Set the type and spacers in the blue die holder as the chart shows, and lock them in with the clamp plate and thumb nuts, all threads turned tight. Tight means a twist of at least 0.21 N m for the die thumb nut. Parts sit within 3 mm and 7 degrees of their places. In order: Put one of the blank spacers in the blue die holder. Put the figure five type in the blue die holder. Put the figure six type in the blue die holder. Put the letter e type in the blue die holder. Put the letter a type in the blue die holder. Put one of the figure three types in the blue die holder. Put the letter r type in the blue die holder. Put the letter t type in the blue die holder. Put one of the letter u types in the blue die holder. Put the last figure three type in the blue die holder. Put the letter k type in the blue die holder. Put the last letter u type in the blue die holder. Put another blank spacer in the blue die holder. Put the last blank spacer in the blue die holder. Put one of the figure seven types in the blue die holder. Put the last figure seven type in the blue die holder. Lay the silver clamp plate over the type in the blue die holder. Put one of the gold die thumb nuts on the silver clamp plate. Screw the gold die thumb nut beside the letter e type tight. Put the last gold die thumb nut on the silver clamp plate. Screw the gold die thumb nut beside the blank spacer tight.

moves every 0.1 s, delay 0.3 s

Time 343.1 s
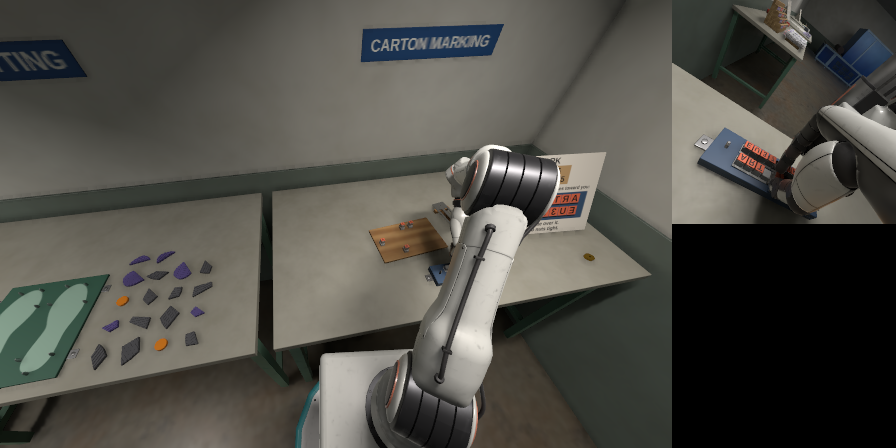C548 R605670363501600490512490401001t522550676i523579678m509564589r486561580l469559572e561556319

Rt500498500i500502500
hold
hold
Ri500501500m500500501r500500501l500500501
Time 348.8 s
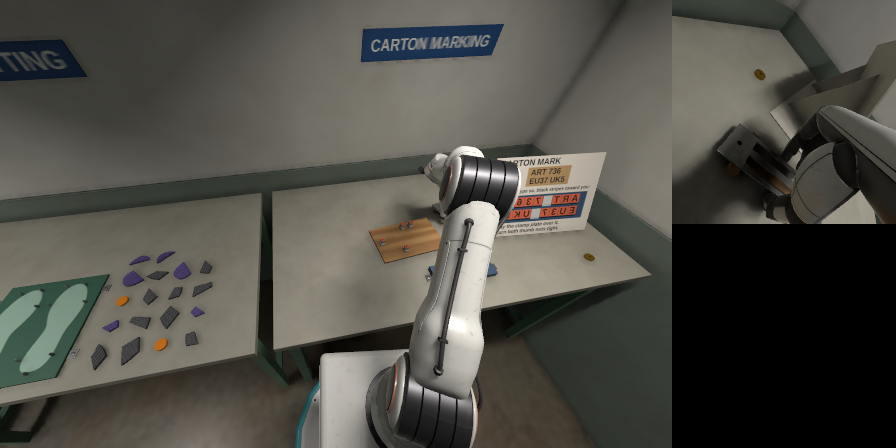C548 R618678421508598485594498535035t521526676i521602678m509562605r486557594l470556585e558564327

Rt501516497i501485497m500500495r500500496l501501496
Rm500500496r500500496
R500497499m500500496r500501496l500501497
R500495499m500500496r500501496l500501497
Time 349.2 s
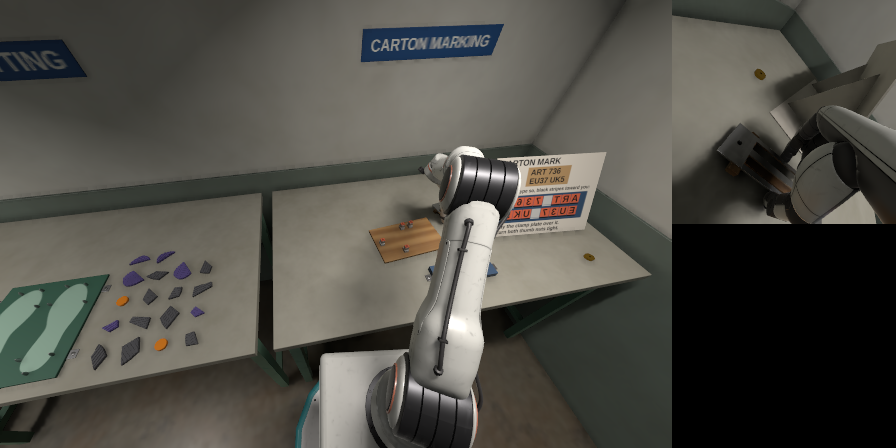C548 R618678421508598485594498535031t521529677i522601678m509562600r486557589l470556580e558564328

R500491499
R499488499m500500496r499501496l500501497
R499491499m500500496l500501497
R499495500
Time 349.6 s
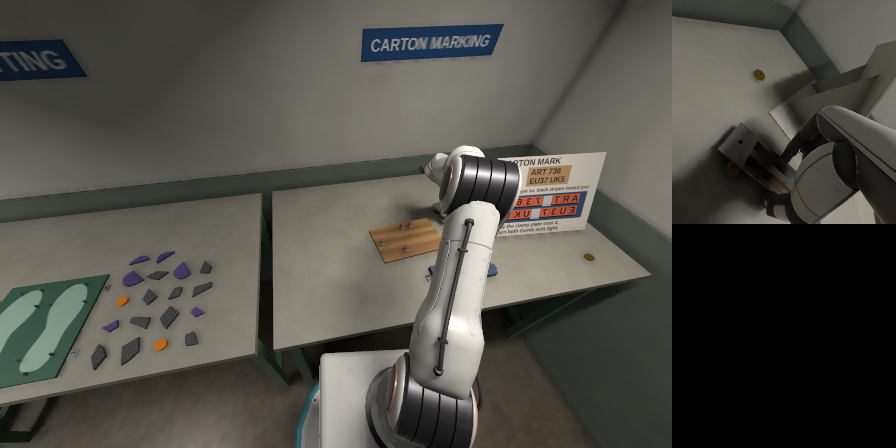C548 R618677421508598484594498535031t521529676i521601678m509562595r486558584l470558576e558563327

Rm500502498r500502498l500501499
hold
R500497499
R500492498500499500500m500500499r499502499
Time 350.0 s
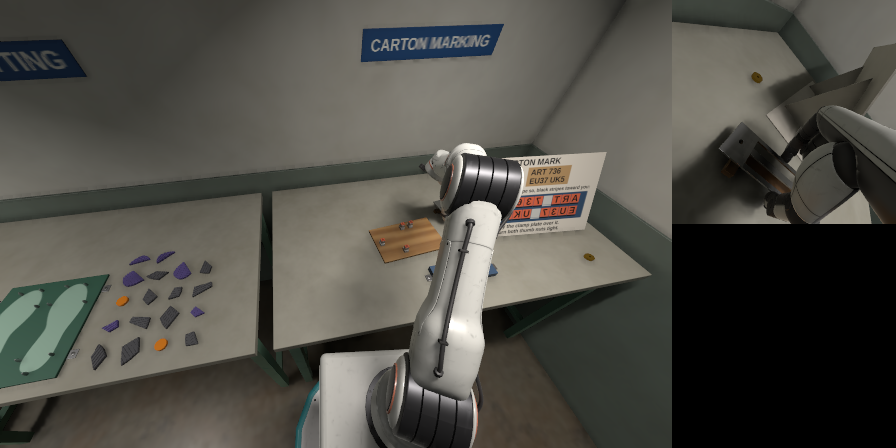C548 R618674421508598485594498535031t521529676i521601678m509562590r486558581l469559573e557562326

R499486496500497500500
R497480488500491500500
R496477478500484500500
R495478469500479500500
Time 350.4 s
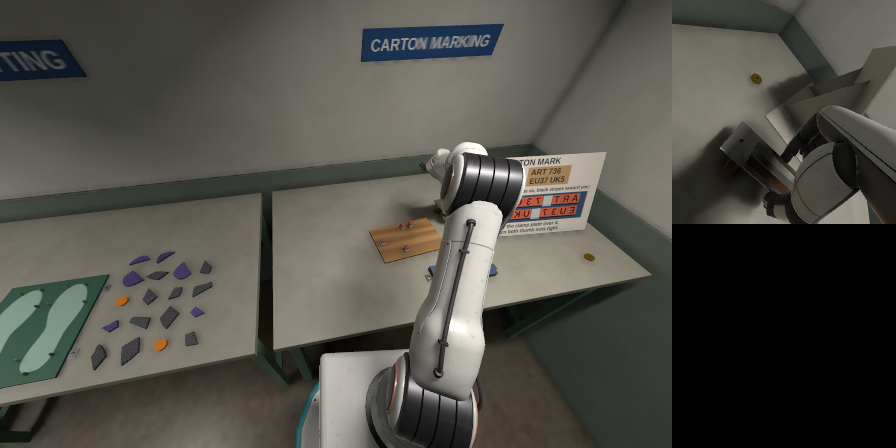C548 R618672421508598485593498536032t521529676i521601678m509564589r486561580l469560572e557562326

R493483464500477500500
R492488461500476500500
R492491461500477501500
R493493462500479501500
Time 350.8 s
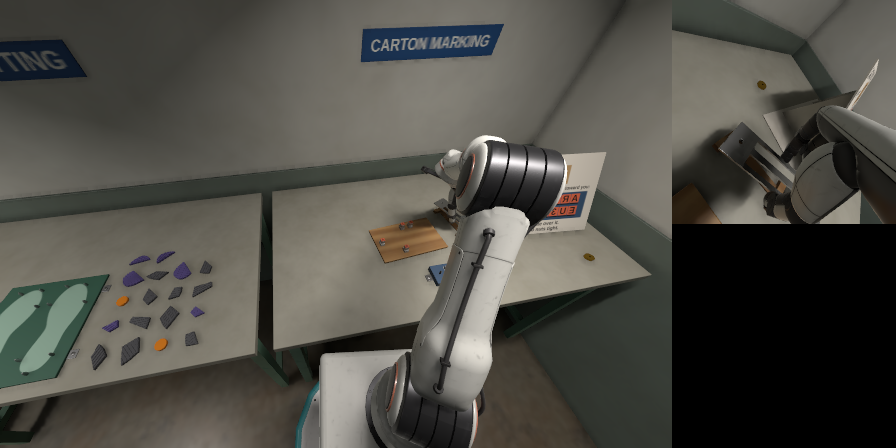C548 R617664411513598487581497559032t522529676i521601678m509564589r485561579l469560572e555550313

R494495464500480501500
R495498471499484502500
R497499481499490501500
R497500488499493501500
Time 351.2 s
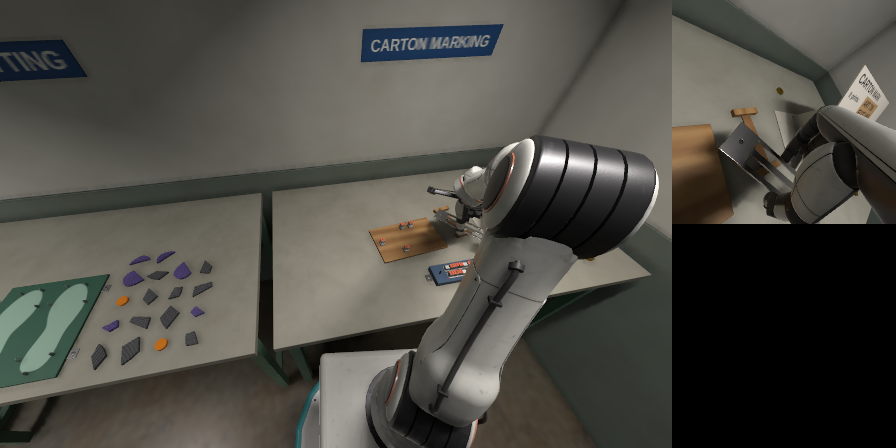C548 R614660395517598493556497583032t522529676i521601678m509564589r485561579l469560572e552539294

R497500489500494501500
R497499489500494501500
R497499489500494501500
R497499489500494501500
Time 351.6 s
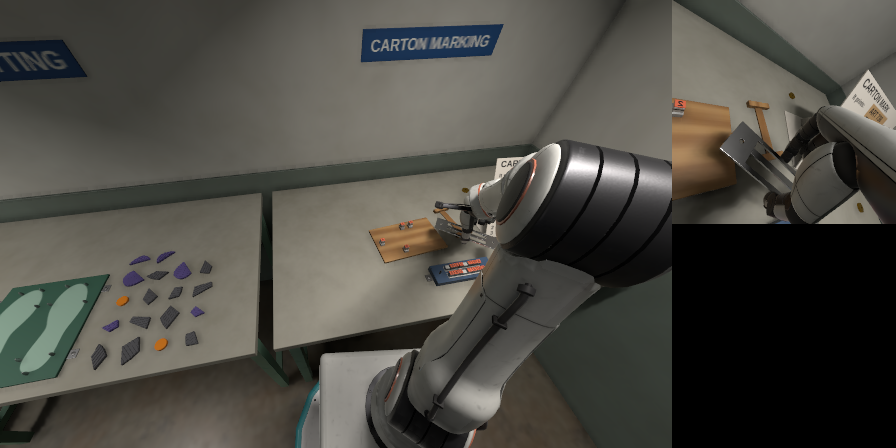C548 R613660387517598495542497591032t522529676i521601678m509564589r485561579l469560572e551536286

R498499489500494500500
R498499488499494500500t499516497
R497499489499493500500
R497500489500493501500
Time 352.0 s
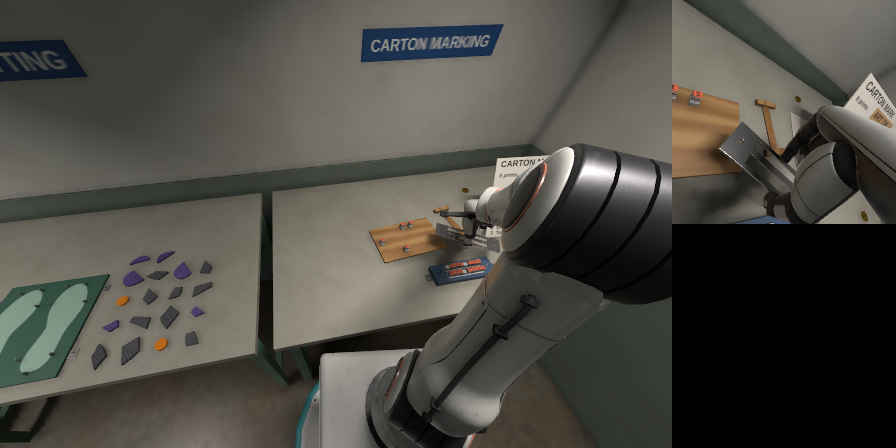C548 R612660383517598497534497594032t522529676i521601678m509564589r485561579l469560572e550535282

R498500488500493501500
R499499488500493500500
R498500489500493500500
R497501488500493500500
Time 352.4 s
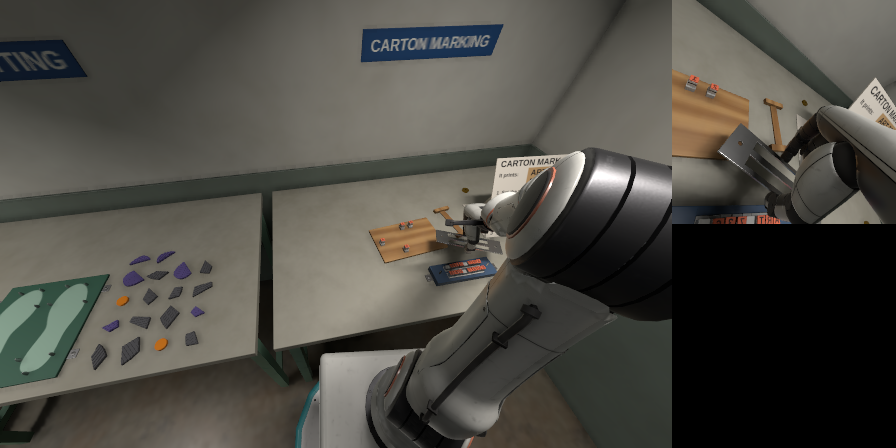C548 R611661378517598498524498597032t520529676i521601678m509564589r485561579l469560572e549534279

R497502483500490500500
R496504476500485500500
R496505474500483500500t502515497
R496509474500481501500
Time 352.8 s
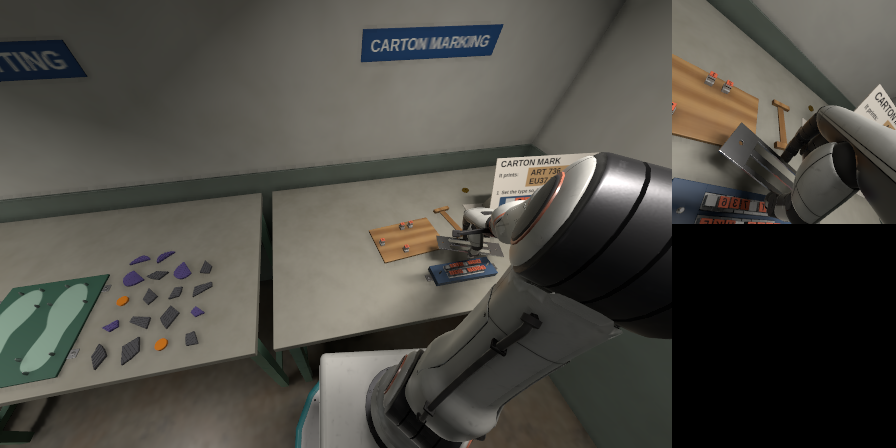C548 R610661373518598500513498599032t520529676i521601678m509564589r485561579l469560572e548533276

R497512477499482501500
R498514486499489501500
R499512495
R499507499
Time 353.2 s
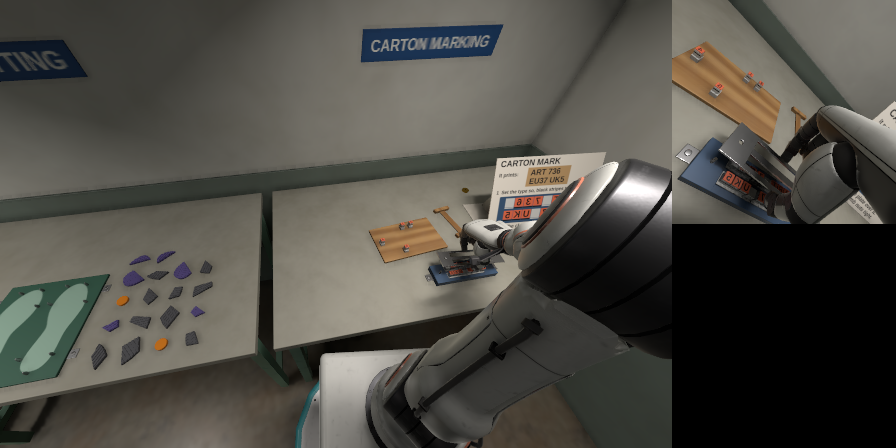C548 R609664362518598506486497599032t521529676i521601678m509564589r485561579l469560572e549533274

hold
hold
hold
R498500500500500499500
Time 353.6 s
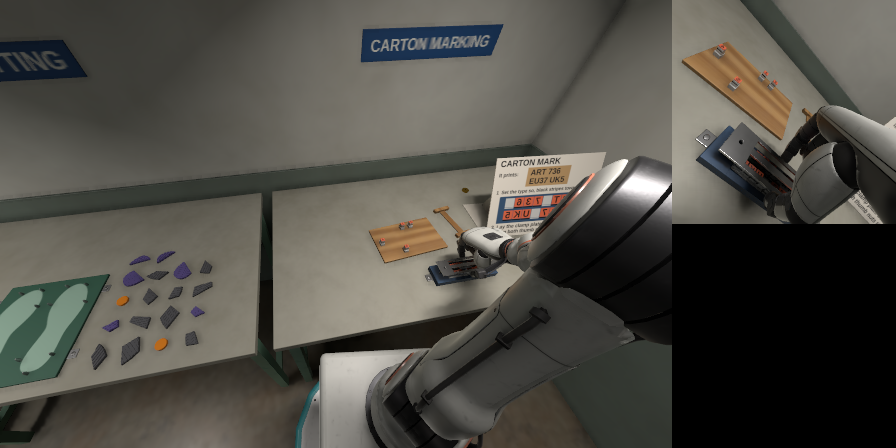C548 R608668360517598506480497598032t521529676i521601678m509564589r485561579l469560572e552534276

R496502499500500498500
R495503499500500497500
R496503499500501497500
R498503499
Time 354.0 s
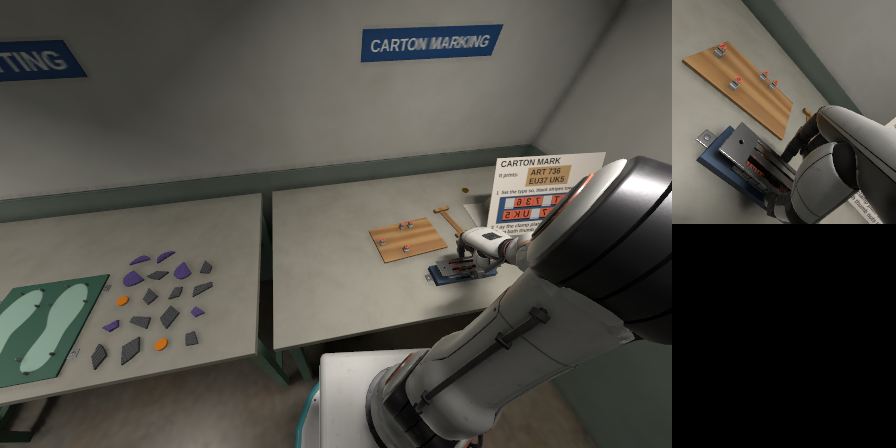C548 R608669360517598506480498598032t521529676i521601678m509564589r485561579l469560572e552534276

R499502499
R500502499
R500502499
R500502500
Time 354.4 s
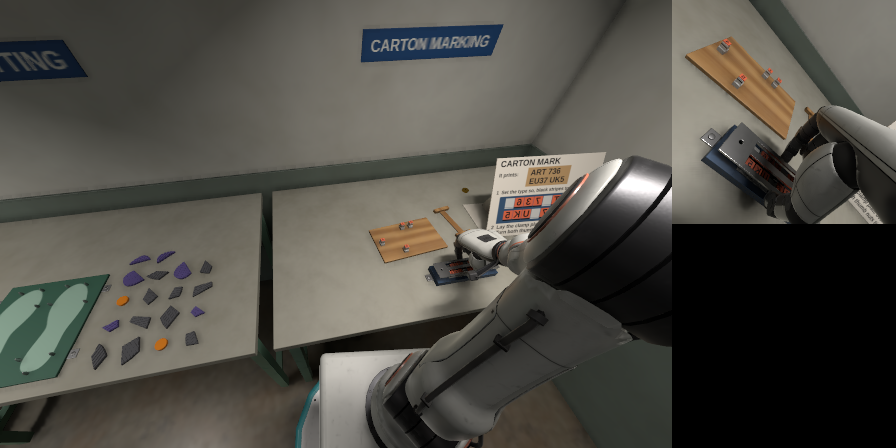C548 R607671360520598506481498598032t521529676i521601678m509564589r485561579l469560572e551534275

R499502500
R499502500
R500502500
R500502500
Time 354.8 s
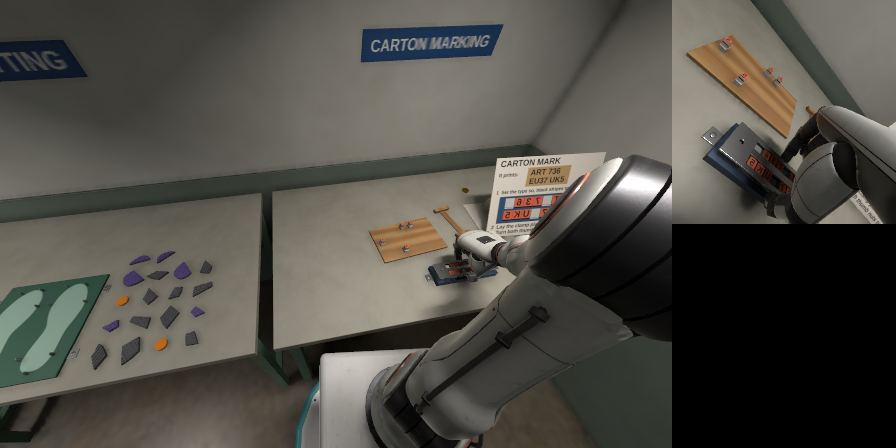C548 R607672360520598506481498598032t521529676i521601678m509564589r485561579l469560572e552534276

R500502499
R499502499
R499502500
hold
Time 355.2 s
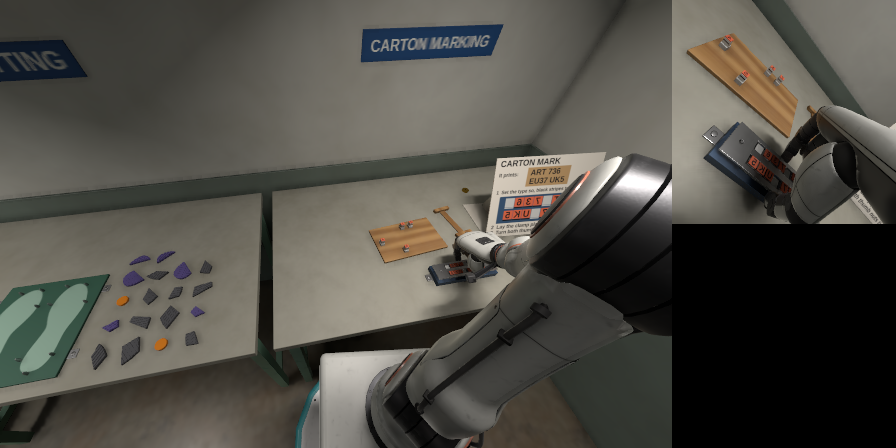C548 R607674360520598506481498598032t521529676i521601678m509564589r485561579l469560572e553534277

R500499500
hold
hold
hold
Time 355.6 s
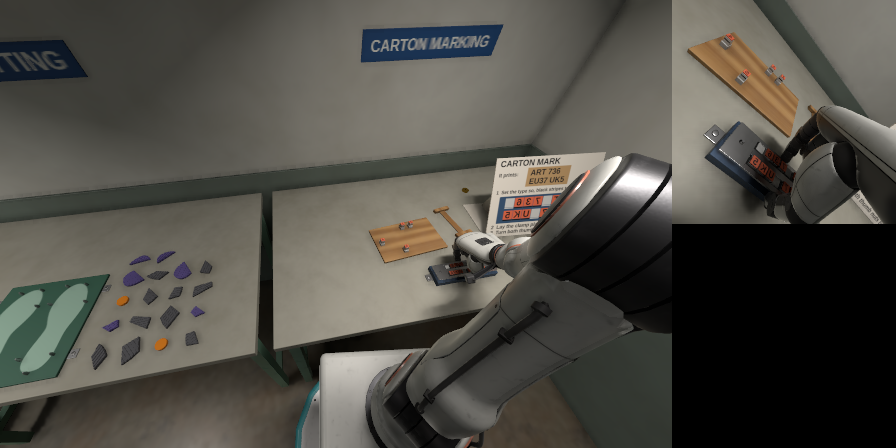C547 R607674360520598505481498598032t521529676i521601678m509564589r485561579l469560572e554534278

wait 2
R499499499
R499500499t501511498i502490498
Rt500504500i500496500
Rt500499500i500501500
Rt500499500i500501500
R500500500t500498500i500502500
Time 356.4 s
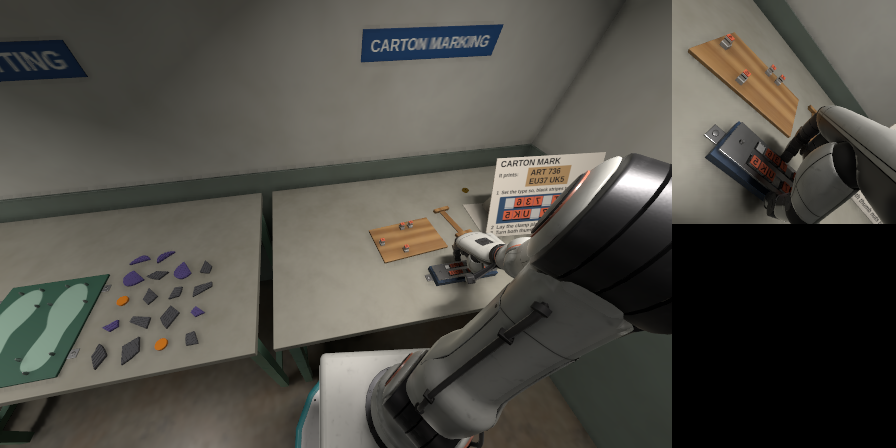C548 R607674360520598506481498598033t521529676i521601678m509564589r485561579l469560572e553534277

Rt500497500i500503500
Rt500494500i500507500m500499503r500499502l500499502
Rt501494500i500508500m500499508r500500505l500500504
Rt501497500i501505500m500497510r500498505l501498505
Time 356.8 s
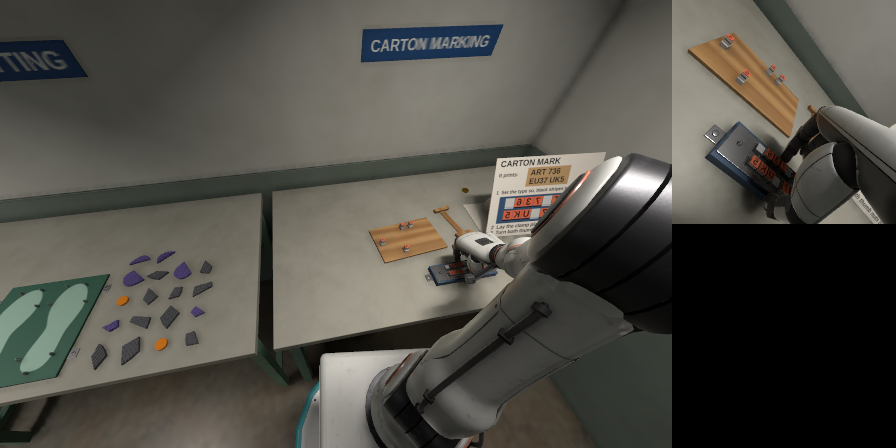C547 R607674360520598506481498598035t520527676i521603678m509564589r485561579l469560572e553534277

Rt501501500m500498510r500497509l502497508
Ri500499500m500500508
Rm500501506r500501505l500500504
Rr500500503l500500503
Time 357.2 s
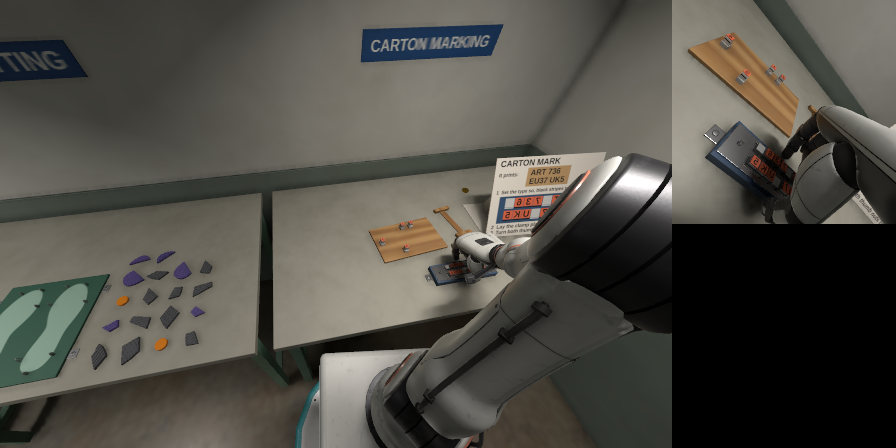C548 R607674360520598506481498598043t521521676i521610678m509561598r485560585l469558577e554534278

Rr500500503
Rr500499502
hold
Rt500496501i500506501
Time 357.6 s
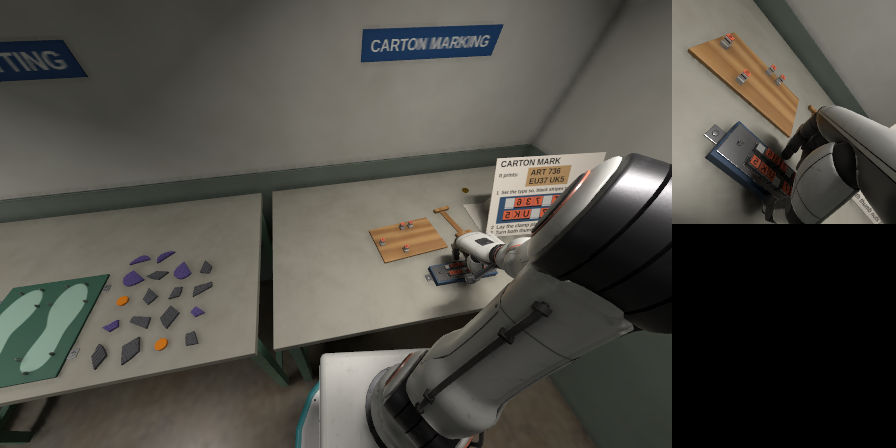C548 R607674360520598506481498598041t522523676i521609678m509562605r486558592l469556583e554534278

Rt500484502i500519502
Rt500476502i500526501r500500501
Rt500468498i501531497l501499500
Rt500477497
Rt500486497
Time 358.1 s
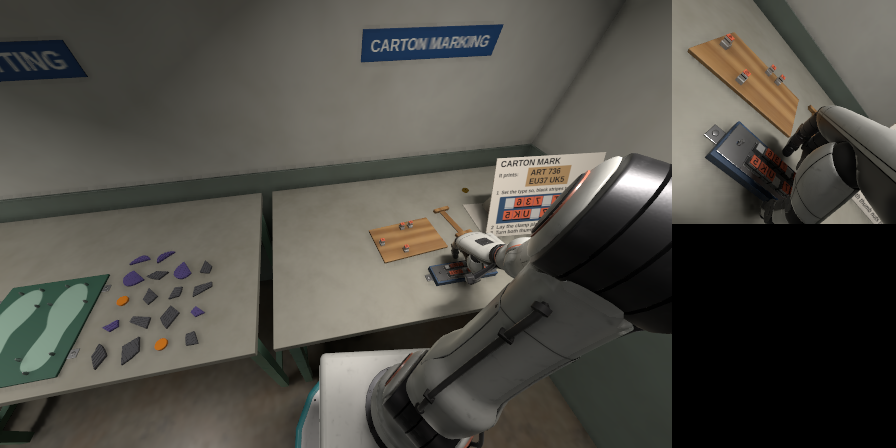C548 R607674360520598506481498598058t521513678i521622680m509562605r486558593l469556584e554534278

Ri500503499
hold
R500499500t500507501i500498500
R500495500t500513502i500492502
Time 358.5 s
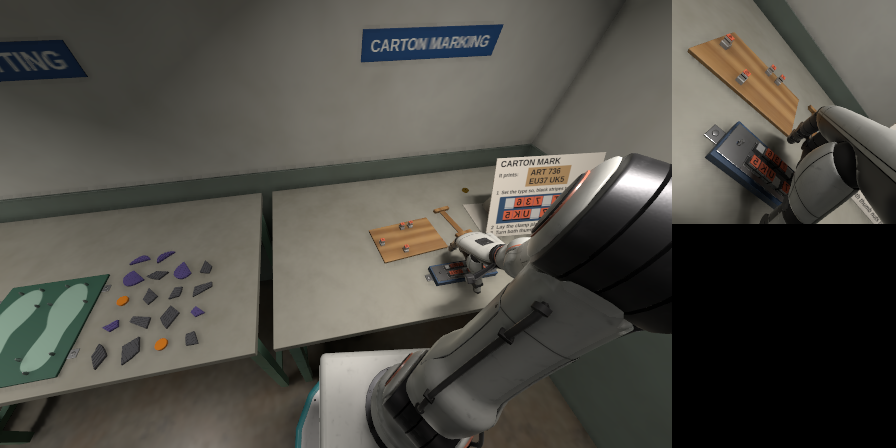C548 R607674360520598506481498598099t521485675i522648676m509562605r486558594l470555584e554534278

R499490499t500515501i500488502
R499484499t500512500i500485501
R500479499t500510499i500488500
R500476500t500511500i500490500
R500477500t500513500i500489500
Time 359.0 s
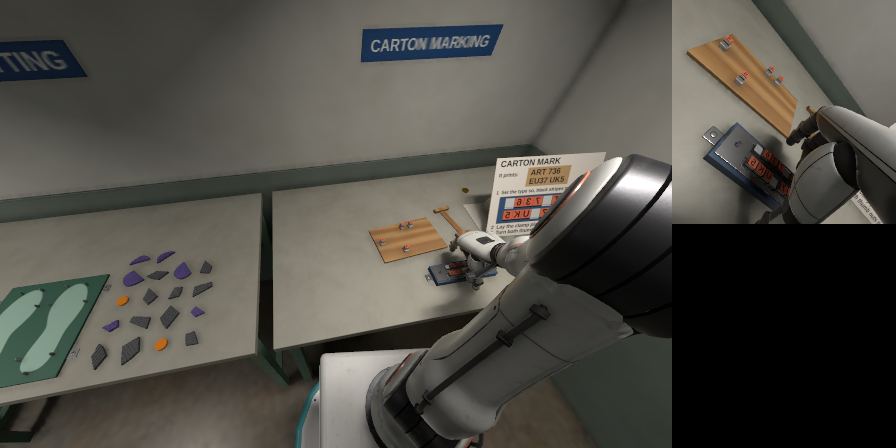C548 R607672360520598506481498598083t522497677i522641678m509562605r486558594l470555584e552534276

R500487500t500513500i500488500
Rt500510499i499489500
Rt500508494i500489492
Rt500509487i500489485
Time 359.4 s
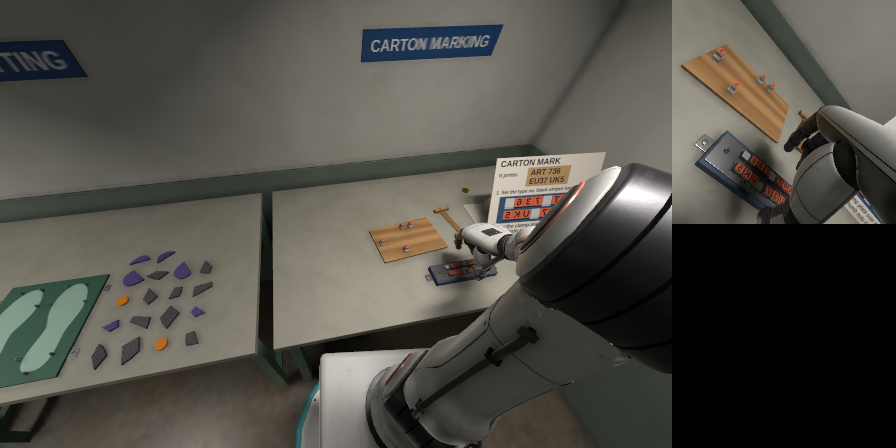C547 R607662360521598506481498598058t522513677i522622678m509562605r486558594l470555584e546532271

Rt500508484i502488479
Rt500503491i502490486
Rt501505490i501496493
Rt502507494i500501501
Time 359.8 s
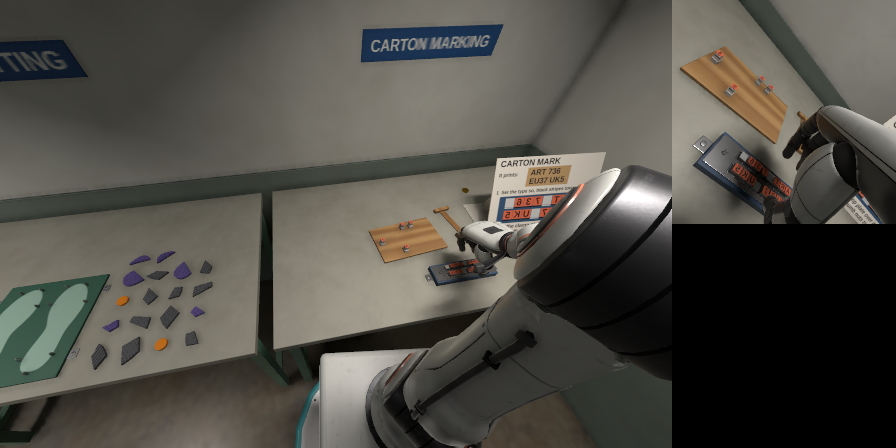C548 R607662360520598506481498598039t522525671i522608671m509562605r486558594l470555584e546532271

R499495499t501506496i500499500e500496500
R499488499t502503498e500488500
R500480500t500501499e500481500
R500475500e499479499
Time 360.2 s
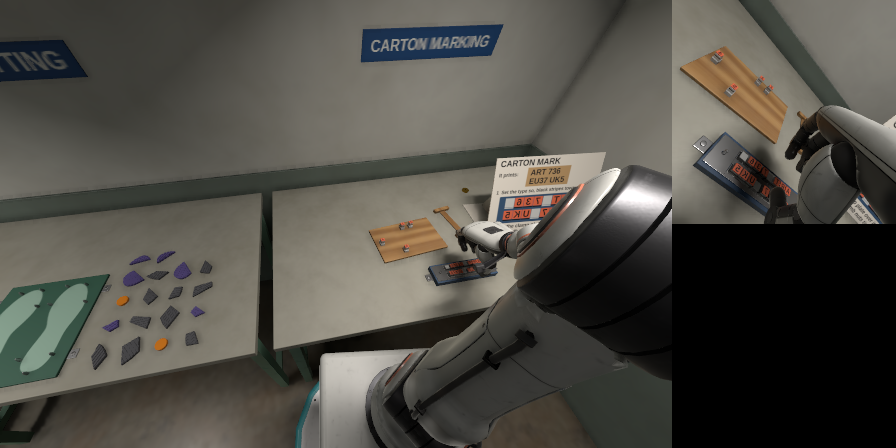C548 R607662360520598506481498598028t523532656i523600657m509562605r486558594l470555584e546532271

R500473500e497478498
R500476500e499479499
R500479500e501479501
R500480499e501480501
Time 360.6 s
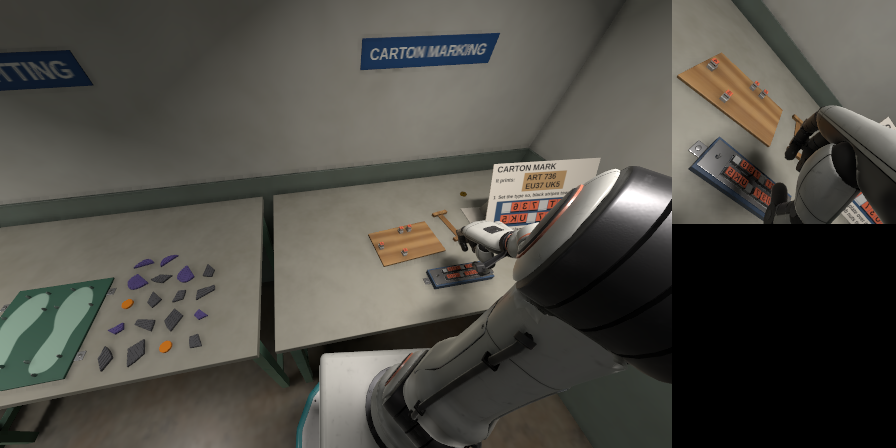C548 R607661360520598506481498598024t524535655i524598657m509562605r486558594l470555584e546532270

R500479499e500480500
R500480500e500480500
R499484500e503480503
Re504487504
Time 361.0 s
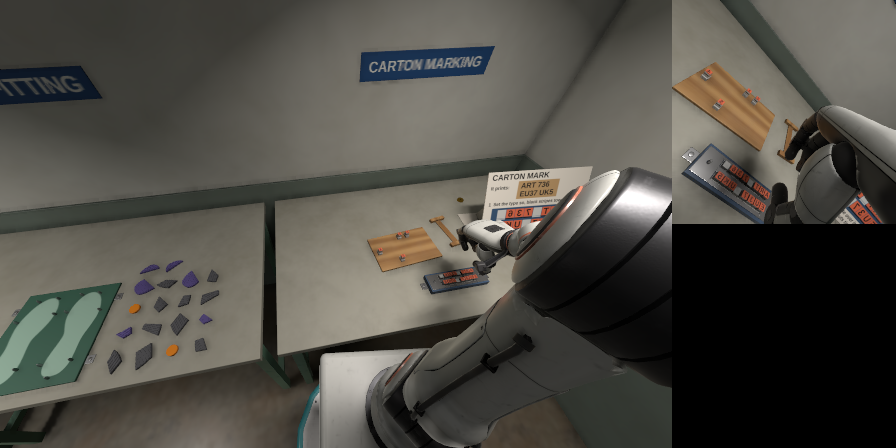C548 R607660360520598506481498598024t524535655i524598657m509562605r486558594l470555584e545532270

hold
hold
R500498500
hold
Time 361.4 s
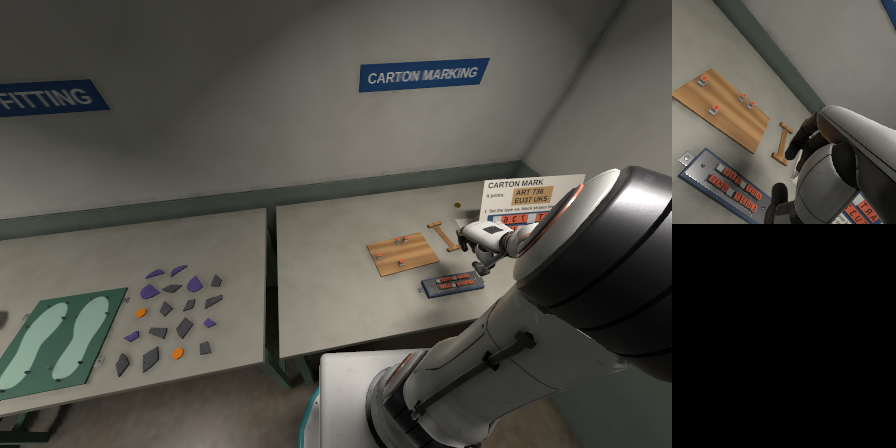C547 R607662360520598506481498598024t524535655i524598657m509562605r486558594l470555584e546532271

hold
B505495500
B516486500
B528477500
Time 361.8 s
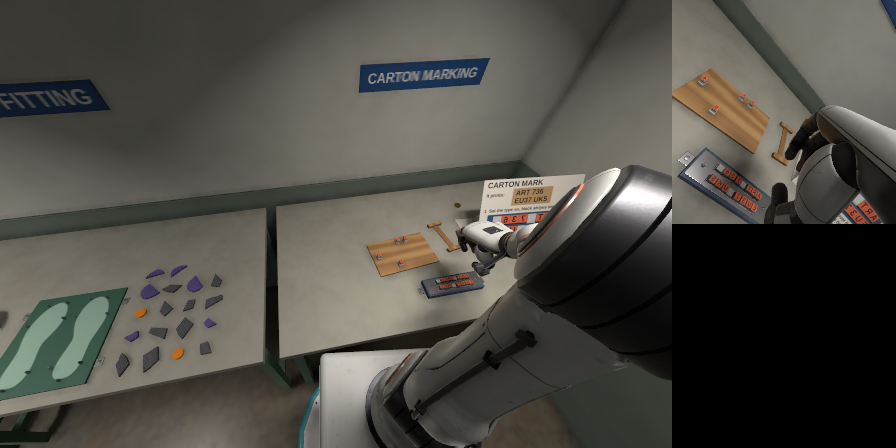C548 R607662360520598506481498598024t524535655i524598657m509562605r486558594l470555584e546532271

B536470499
B538467499
B535470499
B527477500
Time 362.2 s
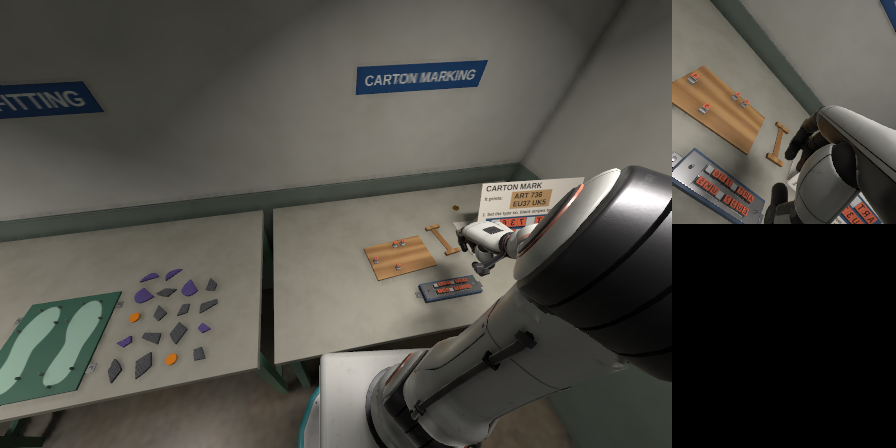C547 R607661360521598506481498598024t524535655i524598657m509562605r486558594l470555584e547532272

B514488500
hold
hold
hold
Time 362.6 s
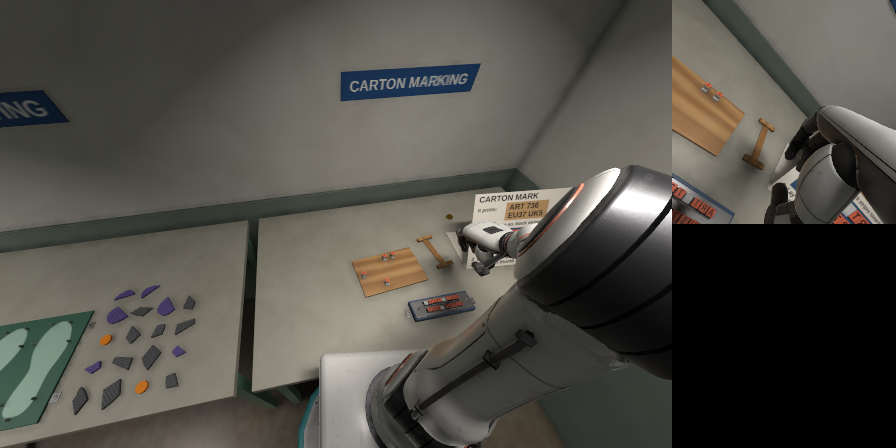C548 R606662360520598505481499598024t524535655i524598657m509562605r486558594l470555584e546532270

hold
hold
hold
R501499499
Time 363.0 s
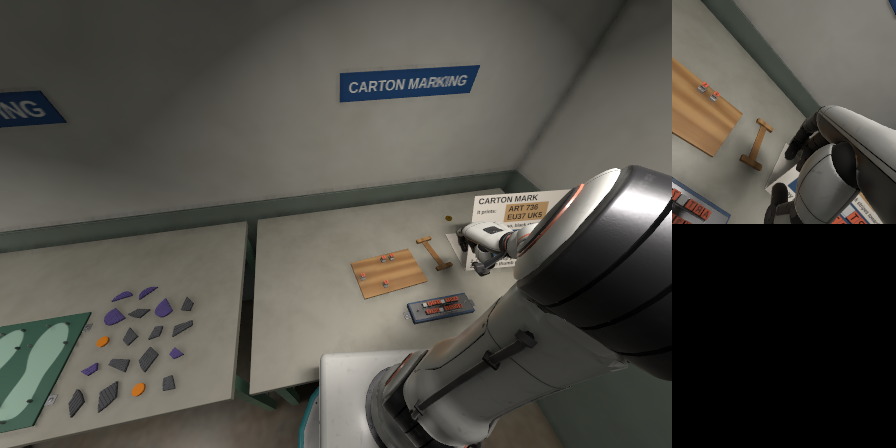C547 R607661360520598506481498598024t524535655i524598657m509562605r486558594l470555584e546532271

R509495499500502501500
R521491499500503502500
R537491498499504503500
R550495496499505504500
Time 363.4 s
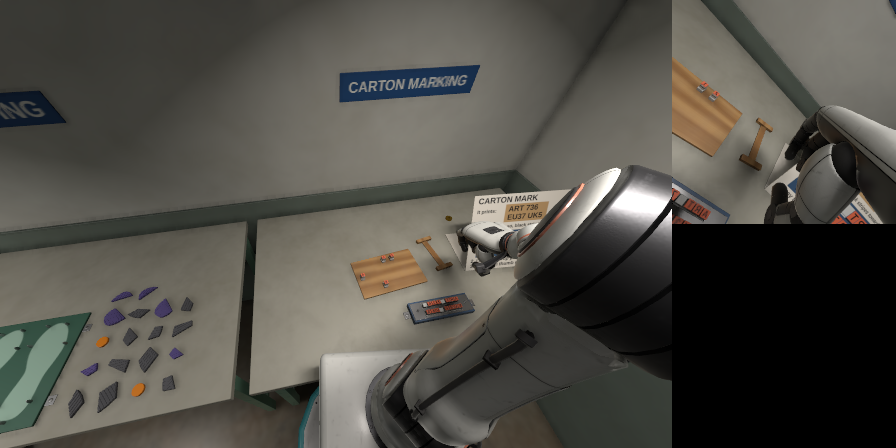C548 R607661360520598506481498598024t524535655i524598657m509562605r486558594l470555584e546532271

R559498496500506504500
R564501495500506503500
R565503495499506503500
R564505496500505502500
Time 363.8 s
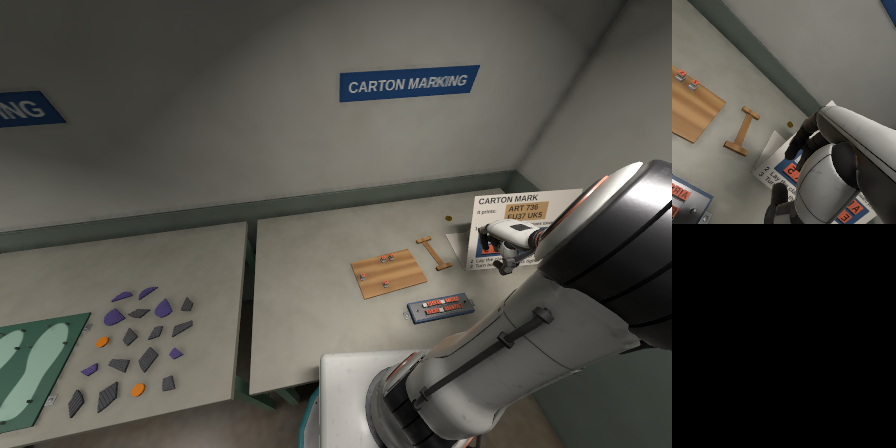C548 R625658359515599504488498599024t524535655i524598657m509562605r486558594l470555584e554534275

R564508496500505502500
R562511495500505502500
R563514496500505501500
R561517496501505501500
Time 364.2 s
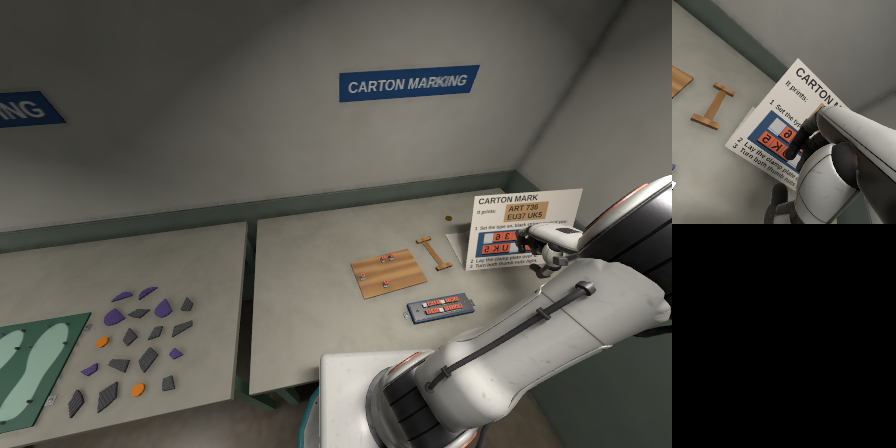C548 R653661357510600502496498600024t524535655i524598657m509562605r486558594l470555584e573541281

R561521496501505501500
R557525496501505501500
R552530497501505501500
R546534498501505500500
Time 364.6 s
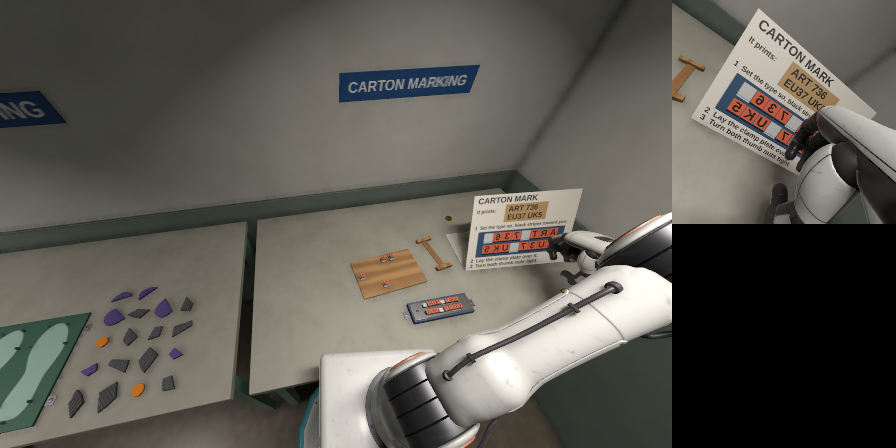C548 R681668355504600501503499600024t524535655i524598657m509562605r486558594l470555584e593556286

R539538498501504500500
R530541499501503500500
R519536500
R509524501501502498500
